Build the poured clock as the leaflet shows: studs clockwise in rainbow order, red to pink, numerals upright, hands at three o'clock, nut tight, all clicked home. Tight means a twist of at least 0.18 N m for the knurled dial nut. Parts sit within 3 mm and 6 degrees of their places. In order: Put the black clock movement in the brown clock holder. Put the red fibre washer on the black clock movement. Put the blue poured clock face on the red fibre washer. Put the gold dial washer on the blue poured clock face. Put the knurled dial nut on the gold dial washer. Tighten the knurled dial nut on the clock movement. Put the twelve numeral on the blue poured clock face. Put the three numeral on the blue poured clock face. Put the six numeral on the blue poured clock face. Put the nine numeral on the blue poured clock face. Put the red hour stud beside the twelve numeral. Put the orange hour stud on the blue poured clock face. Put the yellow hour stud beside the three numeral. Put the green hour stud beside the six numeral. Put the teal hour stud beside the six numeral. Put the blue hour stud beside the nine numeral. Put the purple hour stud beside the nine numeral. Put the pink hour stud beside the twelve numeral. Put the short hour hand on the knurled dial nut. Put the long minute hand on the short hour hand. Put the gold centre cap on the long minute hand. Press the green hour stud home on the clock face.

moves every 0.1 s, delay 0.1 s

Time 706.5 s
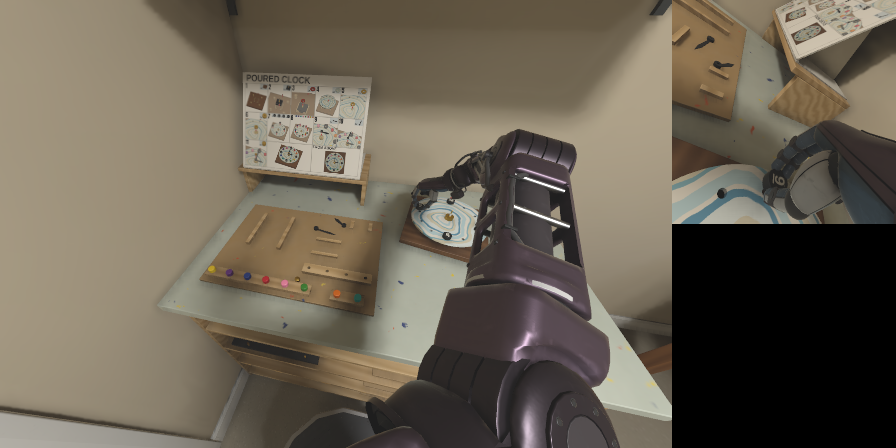C544 R568610391494600505427492568017t512524605i520553605m506553605r491536547l482535543e566538320 E466544

R499499499
hold
hold
R500501497500501499500
R501502496500503499500
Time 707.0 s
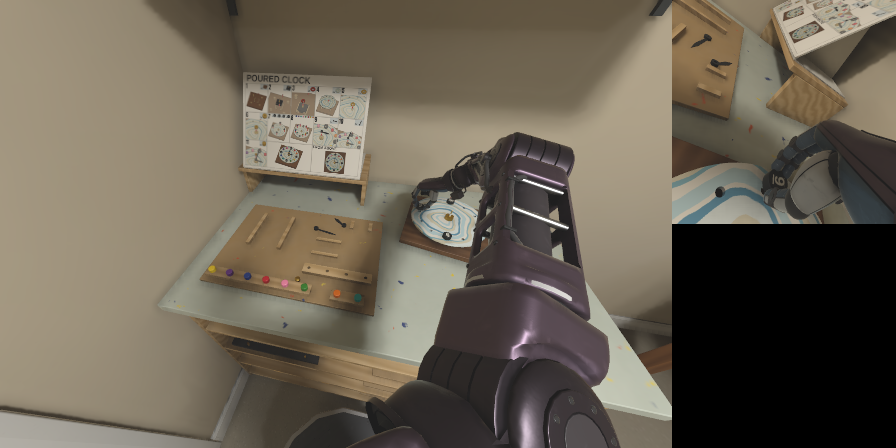C544 R568610391494600506428492569017t512523605i520552605m506553605r491536547l482535543e567538320 E466544

R501503497
R500502498
R499501499
hold
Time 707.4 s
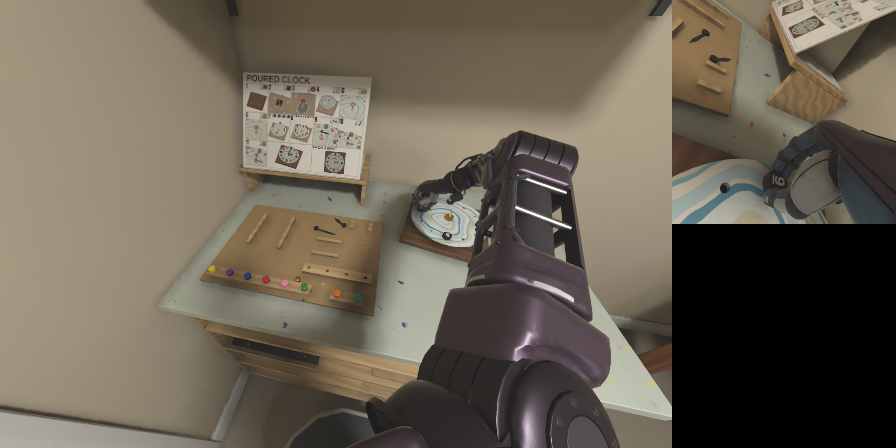C544 R569612390495600506429492570017t512523605i520552605m506553605r491536547l482535543e567537320 E466544

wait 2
R500501499
R500503499
R500505499
R500506499
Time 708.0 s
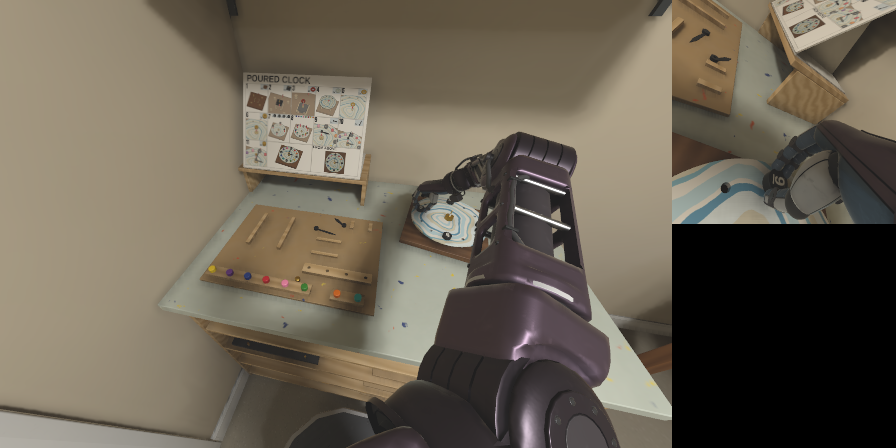C544 R569612391495600506429492570017t512523605i520552605m506553605r491536547l482535543e567538320 E466544

R500508499
R500509499
R500510499
R500511499
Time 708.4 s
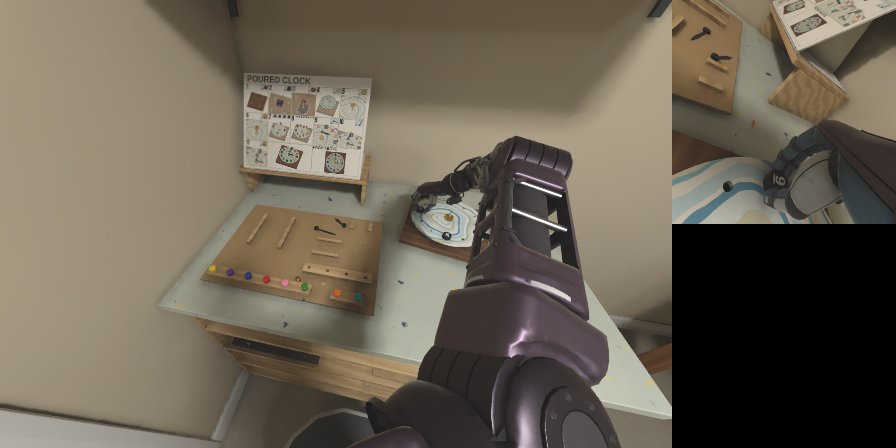C544 R569614391495600506429492570017t512523605i520552605m506553605r491536547l482535543e567540321 E466544

R499501500500500500500t503526490i499489496m499488495
hold
hold
hold
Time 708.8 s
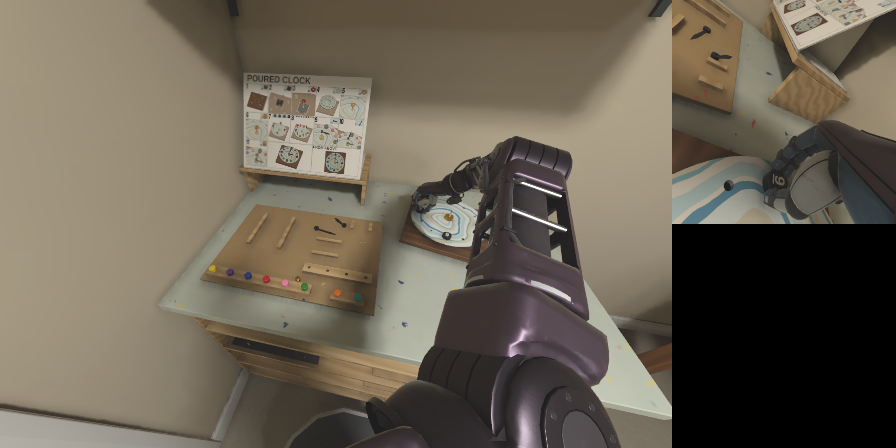C544 R569613391495600506429492570017t512524605i521552605m506553605r491536547l482535543e567539321 E466544

hold
hold
R499500499
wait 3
R499499499
hold
hold
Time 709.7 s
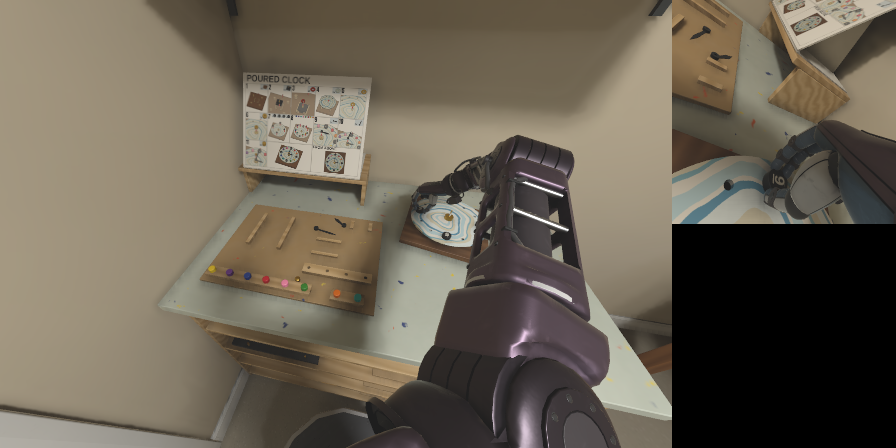C544 R568613391495600506429492570018t512523605i521553605m505554605r491536547l482535543e567539320 E466544

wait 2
Rt501514496i498494498m499493497
Rt500501500i500499500m500499500
Rt500498500i500502500m500502500
Rt500496500i500504500m501504500
Rt500493499i500509499m500509499r500500501l500500501
Rr501497503l500500503
Rt501494499i499505500m499504500r500498505l501498504
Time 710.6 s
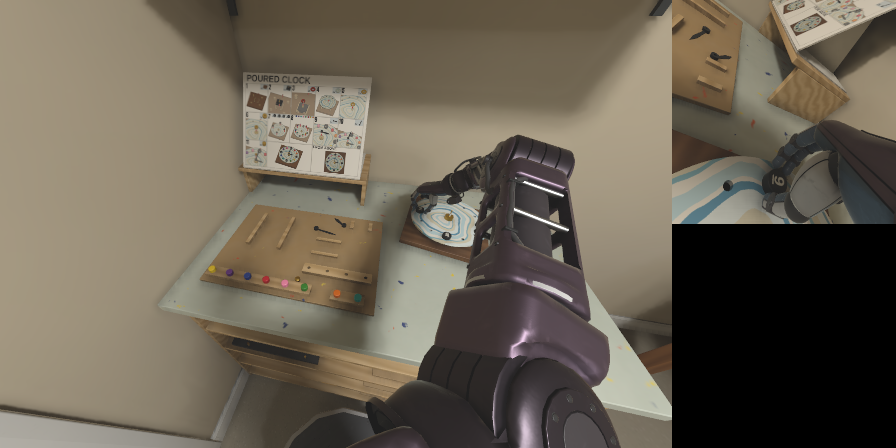C544 R568613391495600506429492570031t512517604i521560605m506561605r491535548l481535544e567539320 E466544

Rt501499500r500499503l500499503
R500497498t501501500r500500502l501498503
R500492498r500501503l501499503
R499481498t500502500
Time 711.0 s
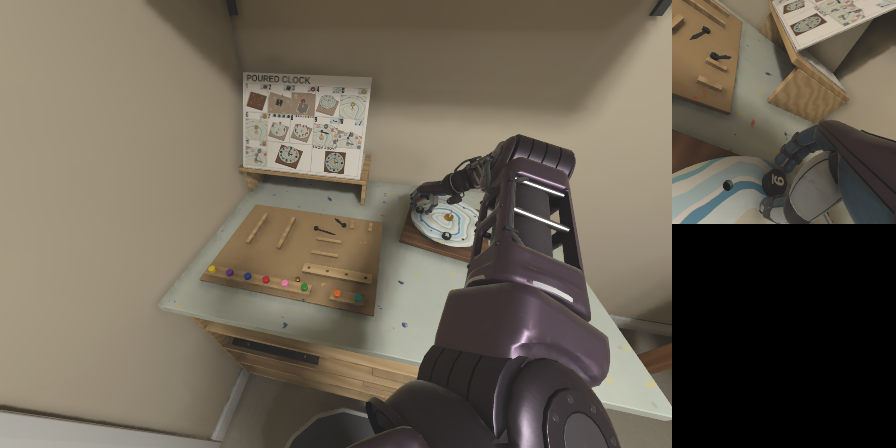C544 R569612390495600506429492570033t513516604i520562605m505562605r492534552l482533548e567538320 E466544

R497469497499500500500r500500503
R495459493l500500501
R492453488
R488454480r500500501
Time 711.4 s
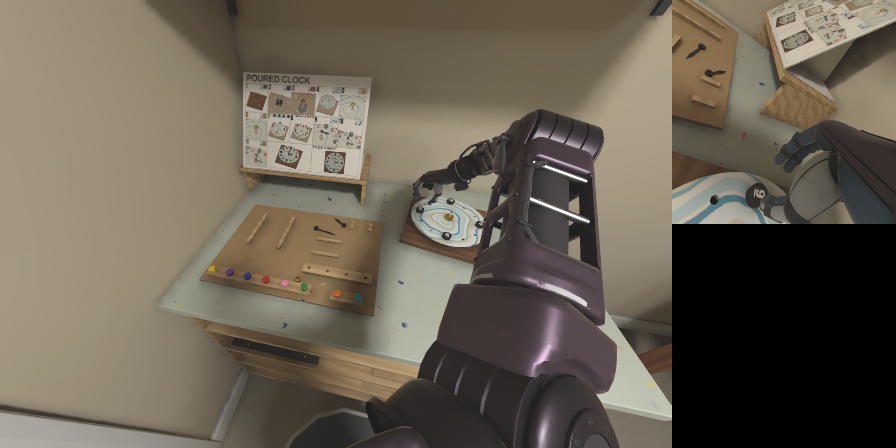C544 R567598388494600505429492570032t513517604i520562605m505562605r492534555l482533550e567525316 E466544

R483460472
R479469464500500500500e496452473
R476480458e497458471
R474489454
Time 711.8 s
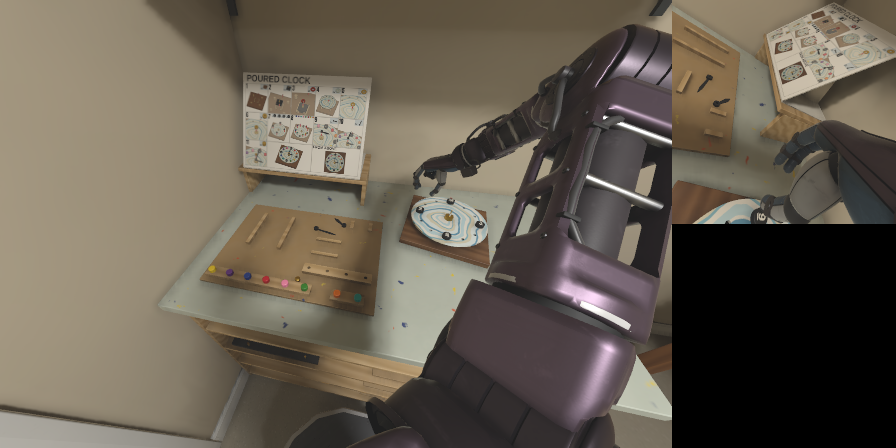C544 R560585376495600506430492571032t513517604i520562605m505562605r492534555l482533550e566506306 E466544

R472496454
R472501454
R473504456
R477507462
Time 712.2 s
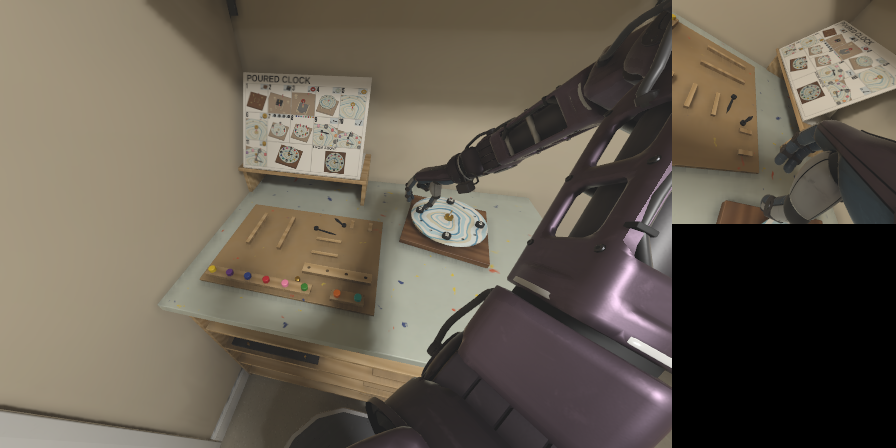C544 R550585358495600506430492571032t513517604i520562605m505562605r492534555l482533550e569497293 E466544

R483509472
R490509484
R495505494
hold
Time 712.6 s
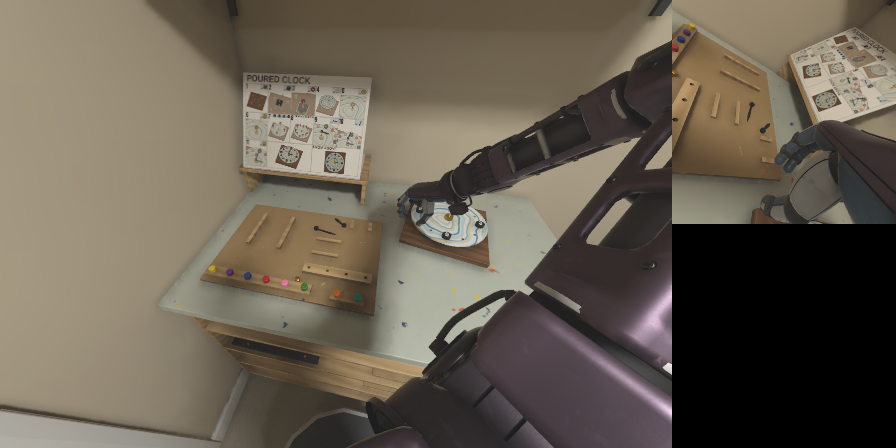C544 R545588350495600506430492571032t513517604i520562605m505562605r492534555l482533550e573497289 E466544

hold
R499500499
hold
R500501500
R500503502502502501500
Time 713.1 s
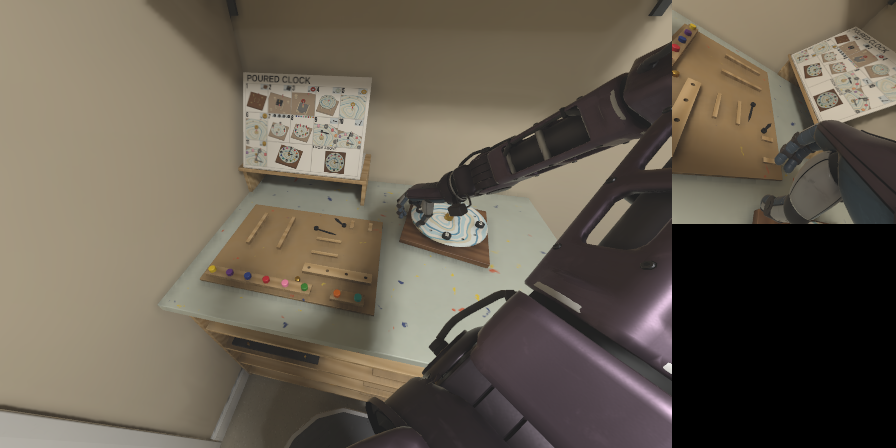C544 R545588350495600506430492571032t513517604i520562605m505562605r492534555l482533550e573497290 E466544

R501506505503505502500
R500511506504507503500
R498516507504508504500
R492521507503508504500
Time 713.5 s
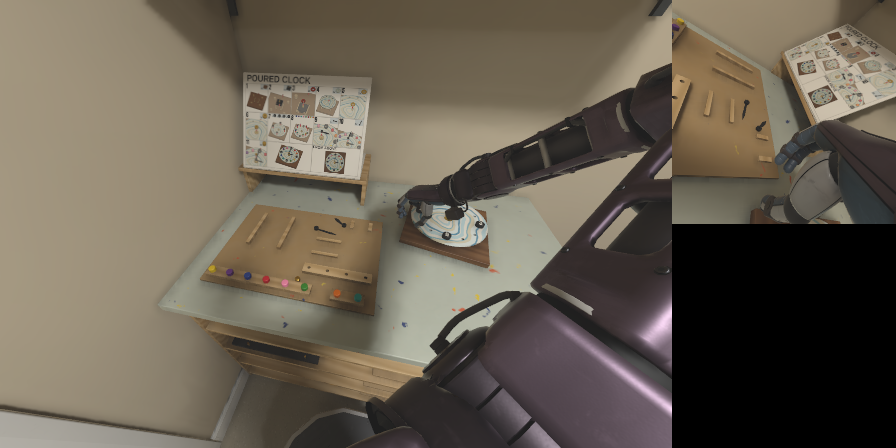C544 R545591353492599510435487575032t513517604i520562605m505562605r492534555l482533550e582505288 E466544

R484524507502508504500
R472527504500506504500e530561506
R460526501497502504500e522567512
R447522496495497502500e509568520
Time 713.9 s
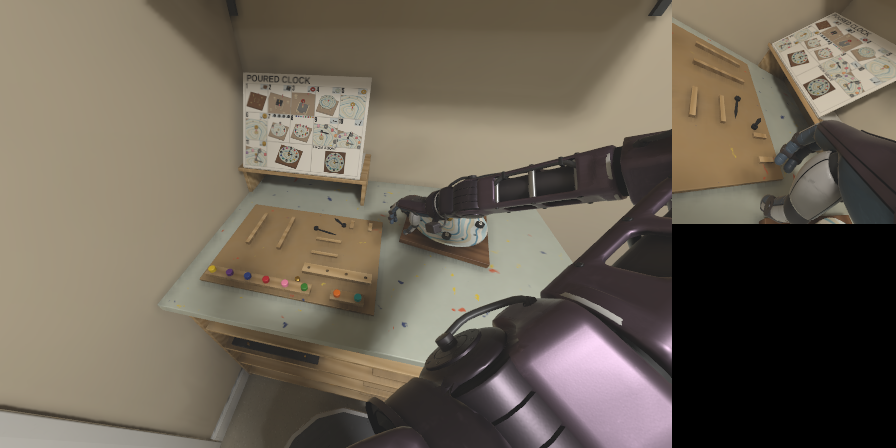C544 R538601355487598512443482581032t513517604i520562605m505562605r492534555l482533550e594528291 E466544

R435516491494492501500e498566526
R429508485494488499500
R426499480495483497500
R430491476496480495500e468542536
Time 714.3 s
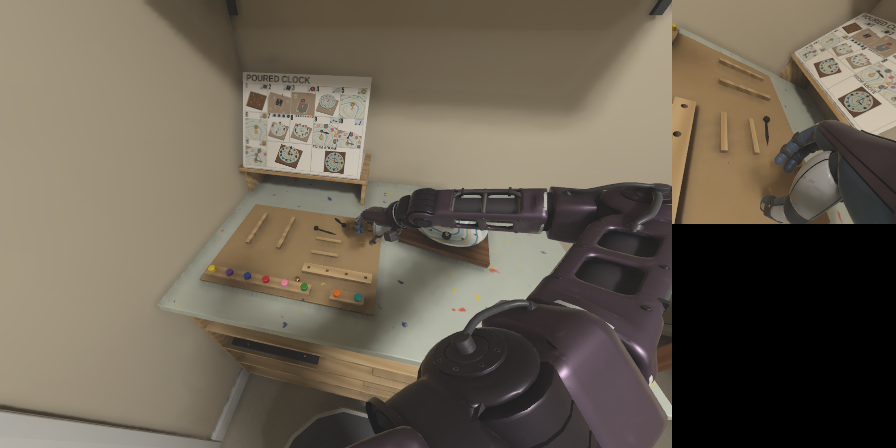C544 R512607351486599502434489574032t513517604i520562605m505562605r492534555l482533550e589552303 E466544

R436485473498478494500e465530534
R446481473501478494500e462518531
R456481475502480494500e465512526
R467482479503483495500
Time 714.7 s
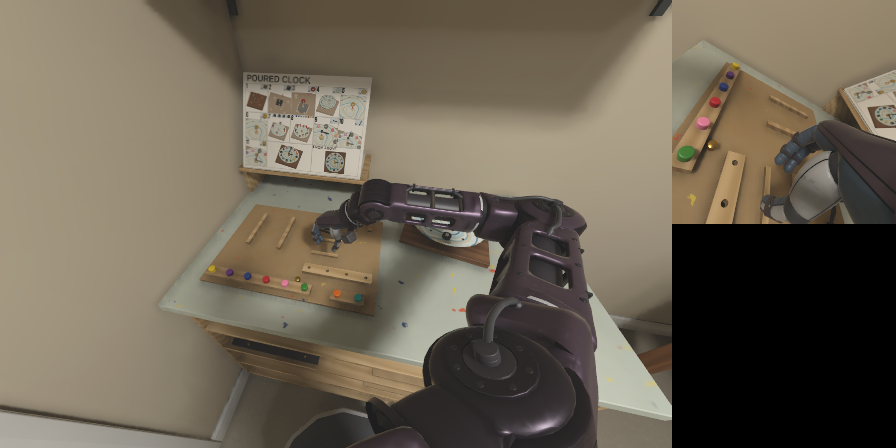C544 R487600339495600498413497549032t513517604i520562605m505562605r492534555l482533550e575562315 E466544

R478486484502487495500
R488492490501492497500
R495496496
hold
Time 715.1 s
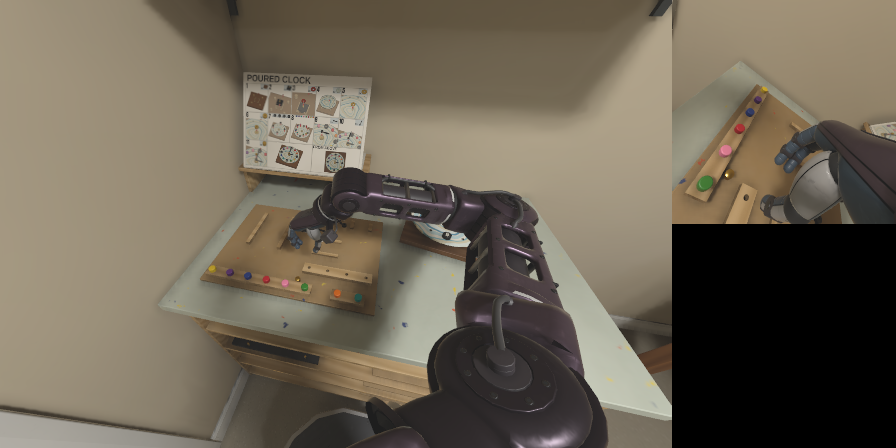C544 R481596335500600500407500537032t513517604i520562605m505562605r492534555l482533550e569563319 E466544

hold
hold
R492500497501505500500t500502500i500499500m500499500
R483500495501509501500t500510498i500495499m500495498r500500499l500500499
